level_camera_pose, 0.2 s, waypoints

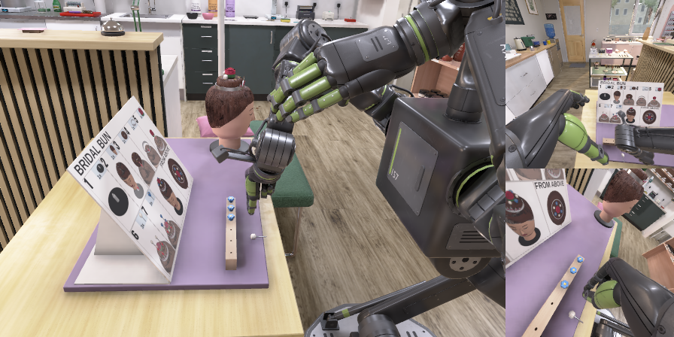R 13 472 683, -7 100 -6, -9 6 99, 0, tips 15 42 124, 17 53 126, 6 44 73, -10 40 65, -22 39 58. L 89 146 487, -33 80 51, 90 10 42, 96, tips 15 12 123, 21 -106 124, 4 -106 125, -13 -107 122, -28 -104 102. Base. Camera 1285, 2 47 88, 100 -3 0
R503618421493600494491506599000t500500500i500500500m500500500r500500500l500500500 L522537372467580551590510542096t500500500i500500500m500500500r500500500l500500500 B500500500

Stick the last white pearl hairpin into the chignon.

R502616421496599490492509599005t500489500i498510499r500500501l501500501 L522537371468579552590510542096
